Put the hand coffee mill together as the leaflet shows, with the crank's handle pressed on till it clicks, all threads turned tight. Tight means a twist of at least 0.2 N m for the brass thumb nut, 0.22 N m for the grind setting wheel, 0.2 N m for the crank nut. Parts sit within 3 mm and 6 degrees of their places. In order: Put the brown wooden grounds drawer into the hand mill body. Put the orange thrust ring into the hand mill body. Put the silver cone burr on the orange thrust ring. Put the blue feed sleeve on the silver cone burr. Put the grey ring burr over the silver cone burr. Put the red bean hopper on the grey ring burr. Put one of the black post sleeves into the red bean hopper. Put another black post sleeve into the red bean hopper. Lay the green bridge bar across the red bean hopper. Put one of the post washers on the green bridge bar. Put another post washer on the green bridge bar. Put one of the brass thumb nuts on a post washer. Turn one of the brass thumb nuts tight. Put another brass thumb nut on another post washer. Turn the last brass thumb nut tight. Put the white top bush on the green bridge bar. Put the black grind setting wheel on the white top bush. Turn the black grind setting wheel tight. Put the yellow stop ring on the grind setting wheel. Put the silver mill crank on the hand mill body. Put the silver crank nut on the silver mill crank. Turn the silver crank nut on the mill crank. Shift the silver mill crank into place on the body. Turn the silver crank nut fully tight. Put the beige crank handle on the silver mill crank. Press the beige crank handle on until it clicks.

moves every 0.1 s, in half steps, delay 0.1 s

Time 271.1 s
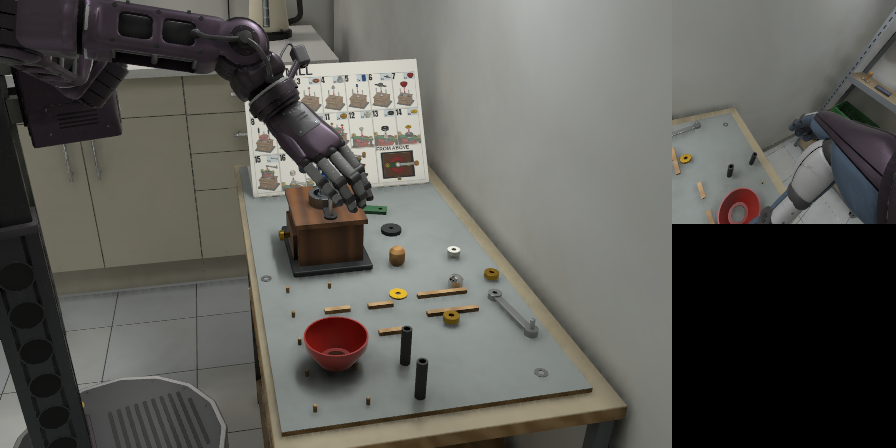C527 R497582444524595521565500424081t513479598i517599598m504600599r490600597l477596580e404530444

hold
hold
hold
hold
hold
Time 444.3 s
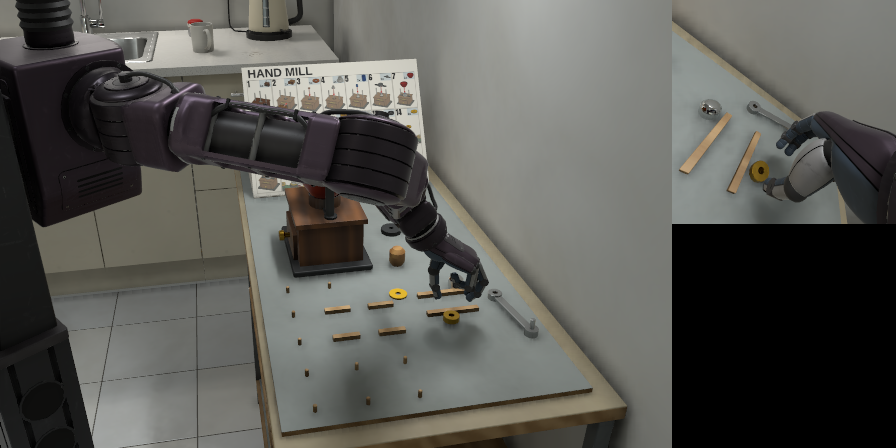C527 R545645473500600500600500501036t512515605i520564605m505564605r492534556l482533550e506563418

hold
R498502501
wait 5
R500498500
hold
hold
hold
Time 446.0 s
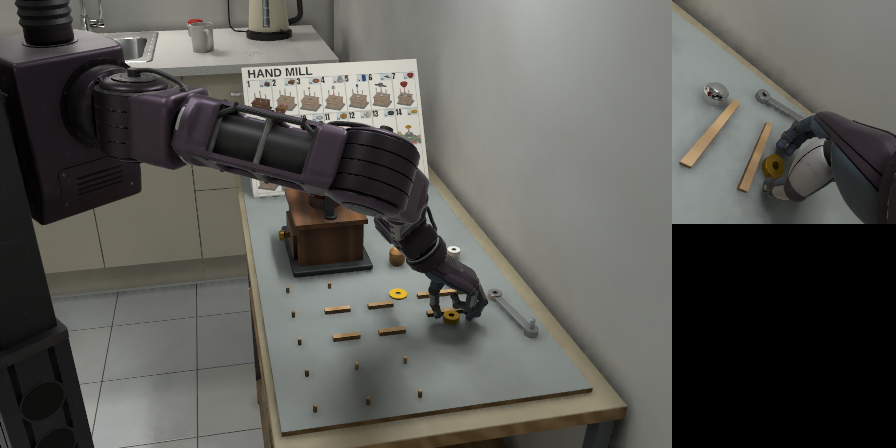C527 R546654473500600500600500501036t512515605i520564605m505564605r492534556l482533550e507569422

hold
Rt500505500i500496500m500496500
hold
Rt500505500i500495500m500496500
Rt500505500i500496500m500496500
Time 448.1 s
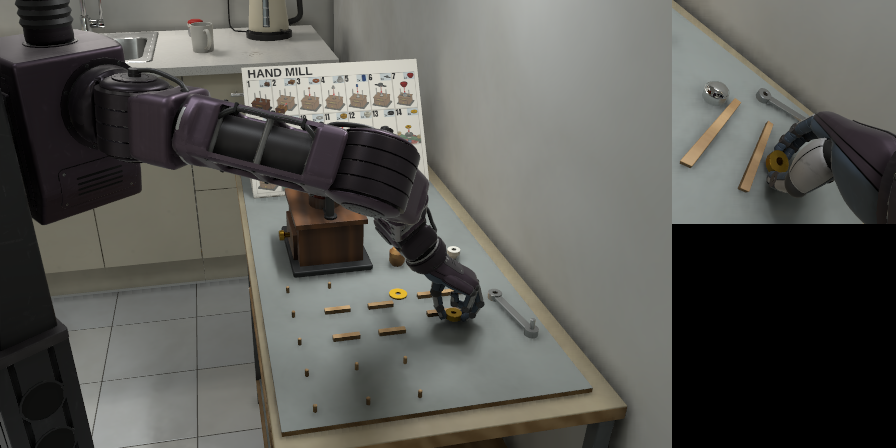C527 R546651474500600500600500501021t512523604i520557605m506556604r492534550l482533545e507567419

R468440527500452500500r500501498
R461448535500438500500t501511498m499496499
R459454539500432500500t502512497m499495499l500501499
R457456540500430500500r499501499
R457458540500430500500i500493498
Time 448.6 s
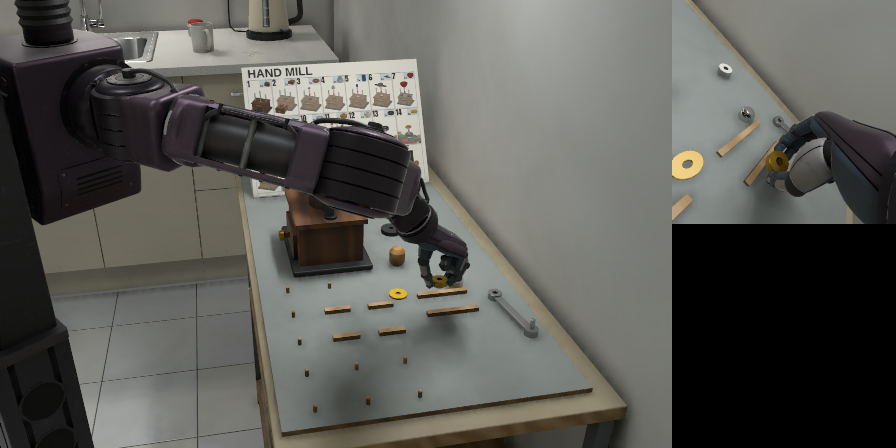C527 R539639479500600500592500539020t512523604i520557606m505556605r492535547l482535543e503564412

R457458540500430500500t501511497r499501500
R457458540500430500500
R457458540501430502500
R457458540501428502500
R457458540500430500500
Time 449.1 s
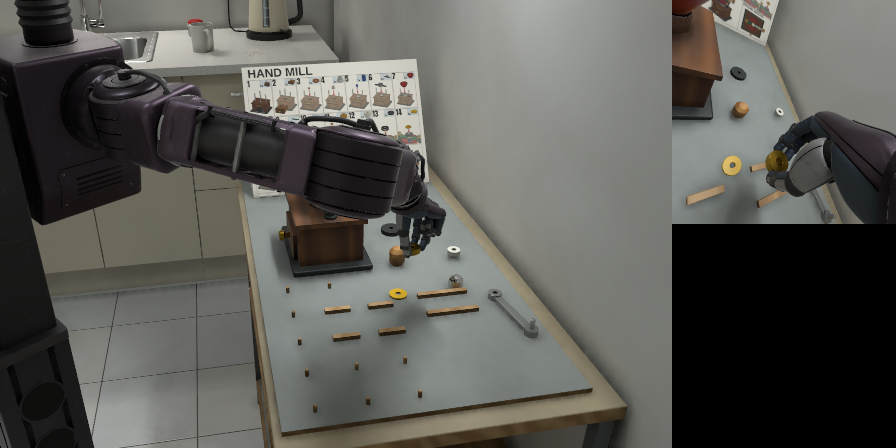C527 R529629489500600500556500583020t513523604i521557605m505556605r491536547l482535543e501562408

R457458540500430500500
R455458541500430500500
R457458540500428500500
R455458541500428500500
R454458539501428502500e521480548
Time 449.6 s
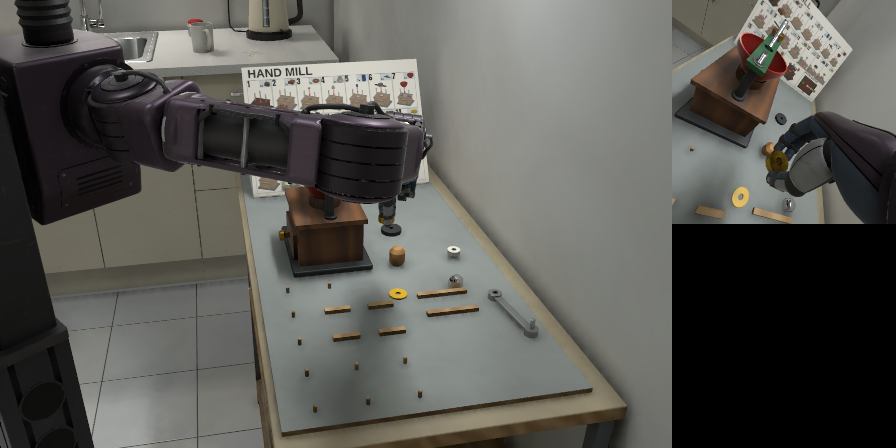C527 R519619498500600500502500600020t512523604i521557605m505556605r491536547l482535543e504559413

R454458539501430502500
R456456538500430500500
R457458540500430500500
R457458540500430500500
R455458541500430500500
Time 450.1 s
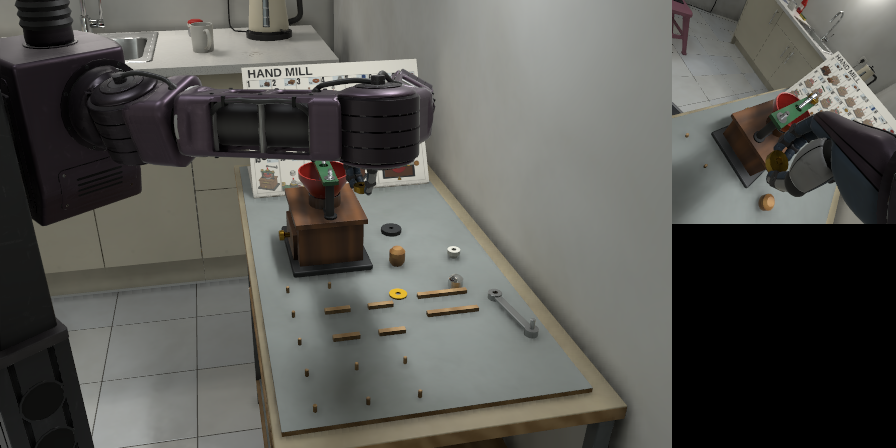C527 R507608508500600500441500581020t512523604i521557605m505556605r491536547l482535543e510555429

R454458539500430500500e514474580
R456458538500430500500e511472585
R459466536500434500500e507478583
R464480532500442500500e503490571
R473498521500460500500e501496550
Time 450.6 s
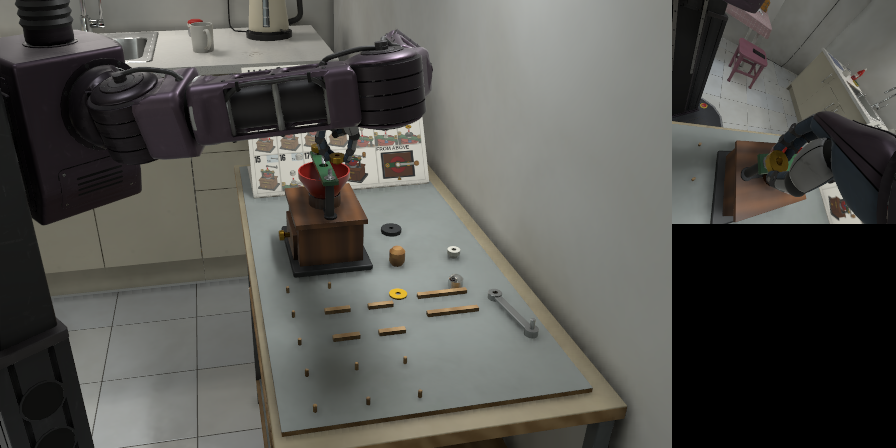C527 R497599517500600500407500536020t512523604i521557605m505556605r491536547l482535543e512550448

R485512510500480500500
R494516502
hold
hold
hold
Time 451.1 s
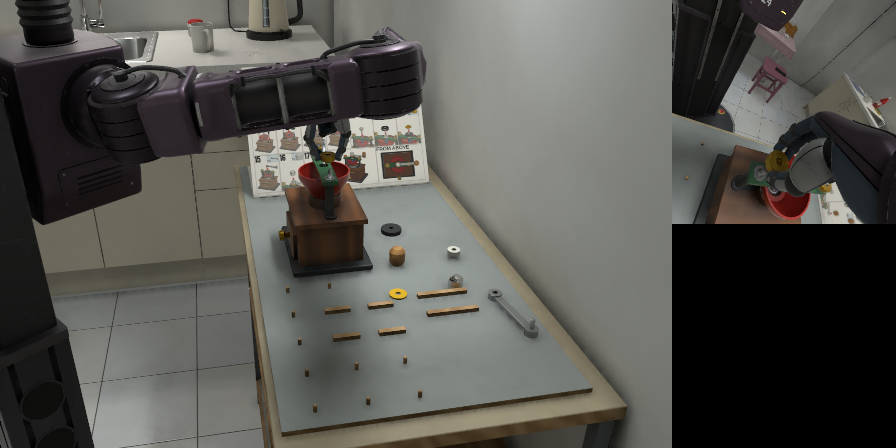C527 R495601519500600500403500524020t512523604i521557605m505556605r491536547l482535543e512550451

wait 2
R498502501
R498506501502500499500
R500510500504500499500
R500510500506500498500
R500510500506500498500
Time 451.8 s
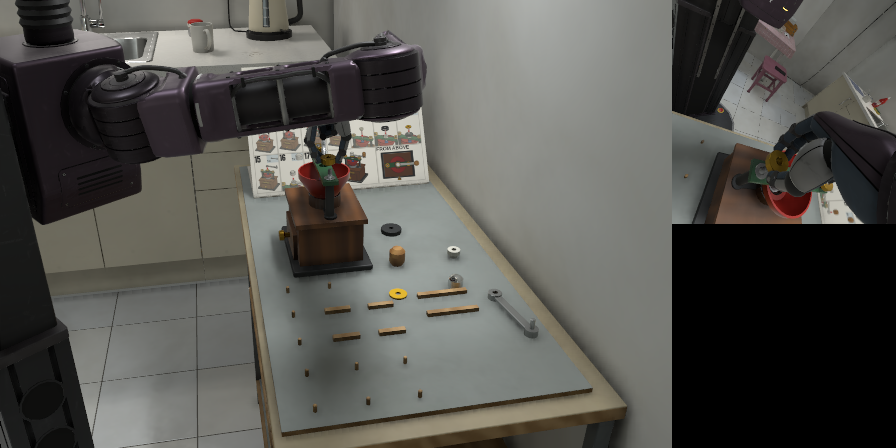C527 R495603519500600502403500524020t512523604i521557605m505556605r491536547l482535543e512551451

R498510501
R497510500
R497510500
R497510500
R497512500
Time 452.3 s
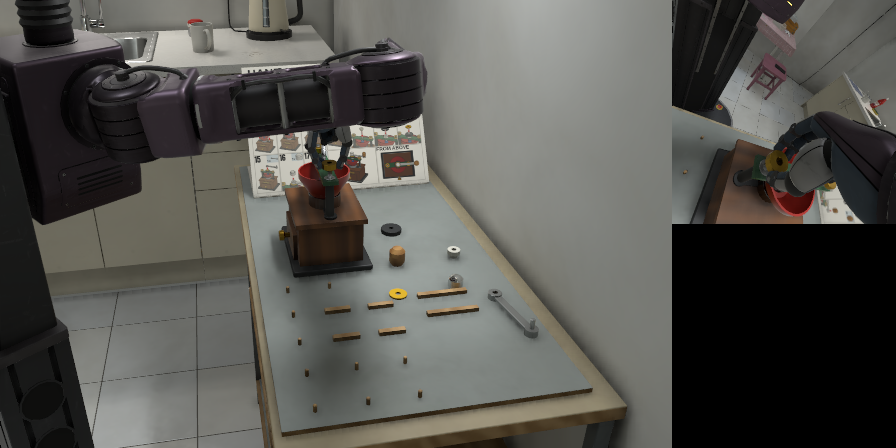C527 R496606519501600504403500524020t512523604i521556605m505556605r491536547l482535543e512553450

R498512501
R498512501
R496508501
R496504501i498493498m501496498
R498498501
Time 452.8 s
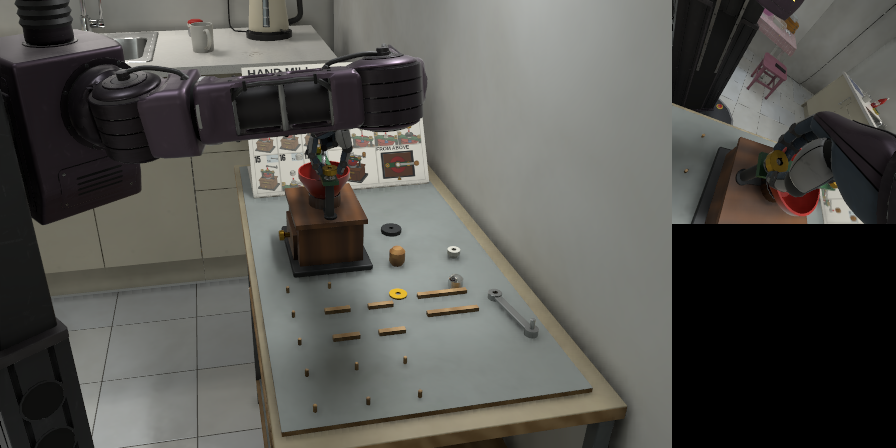C527 R496608519501600504403500524020t512523604i521556605m505555605r491536547l482535543e512554450

R498498501
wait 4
R496498498496500501500
R495496496492500503500
hold
hold
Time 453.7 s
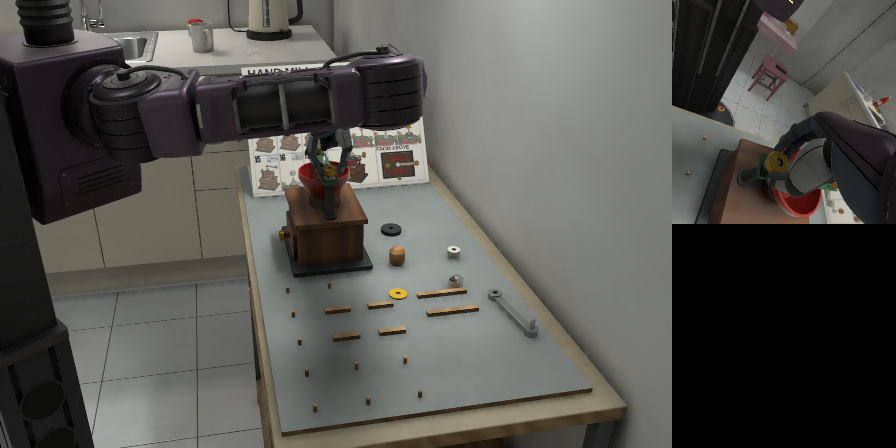C527 R496608519500600501403500524020t512523604i520556605m506555604r491536547l482535543e512554451

R495496496
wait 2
R496496498499546498500t503515496i499492498m499494498
R496498498499592498500t503516496e496488427
R496496498499620498500
R496498498500620500500
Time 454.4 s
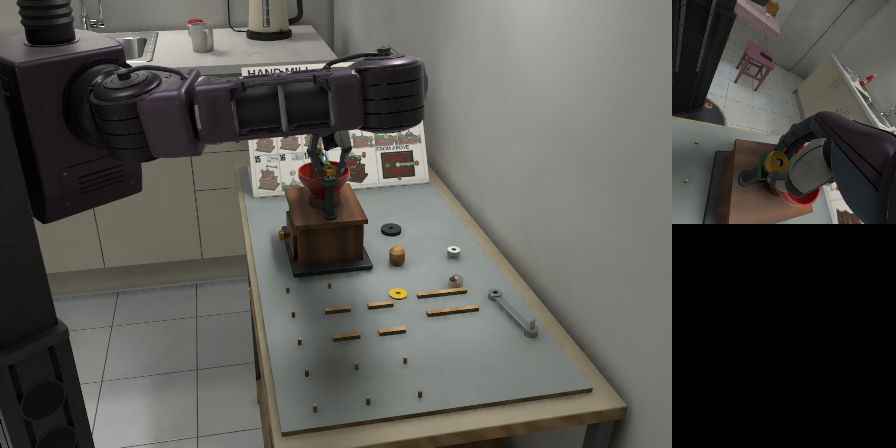C527 R496608518501600500413501549020t511523604i520556605m505556604r491536547l482535543e512553445

R497498500500610500500e485470437
R497498500502600499500
R496498498502594499500e490480475
R494498499500594500500e499510484
R497498500500594500500t505514495i498490497m500493497e504528499
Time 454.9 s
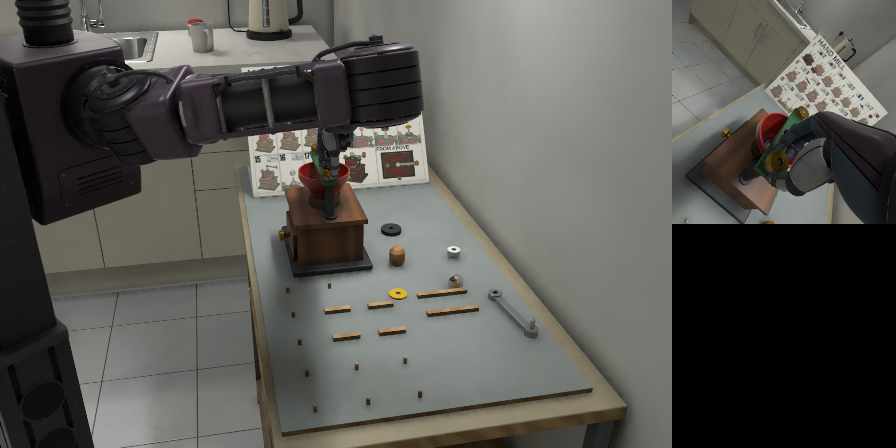C527 R496608518500600499490501599019t511524604i520557605m505556605r491536547l482535543e510548432

R498498501502602499500
R498498501503614498500
R497498502502622499500e509468586
R497496502500622497500e496428620
R498496501499598496500t501508498i499495499m500497499e484414611
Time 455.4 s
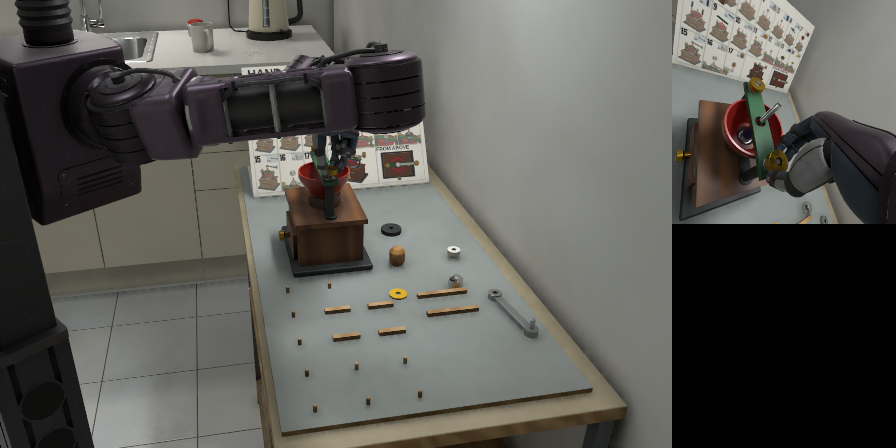C527 R496608518499600500564501577020t513524604i519557605m505555604r491536547l482535543e511549441

R500496500499558496500t500501500i500501500m500501500e481442571
R500498500499500498500t500499500i500503500m500503500e490466507
R500498500500440500500t501497500i500505500m500504500e499492442
R500498500498396501500e508530392
R497500500498376501500i500502500
